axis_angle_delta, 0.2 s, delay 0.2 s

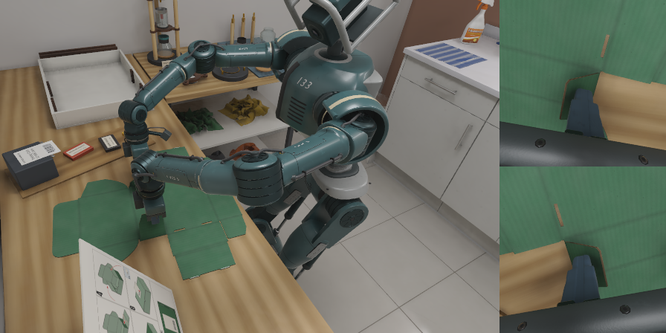R 566 -18 877, -3 12 -99, -18 98 13, 0. L 530 177 879, 2 -12 -99, -18 98 -12, 0. Base. Camera 453 849 1614, -19 -75 -64, -98 19 7

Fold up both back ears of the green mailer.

right position: -0.4 2.2 -3.2; rotation: 0.99 0.15 0.00 7.9; gripper: 0.1
left position: 0.3 -2.1 -3.3; rotation: -0.98 -0.21 0.00 8.0; gripper: 0.0
base: 0.0 0.0 0.0
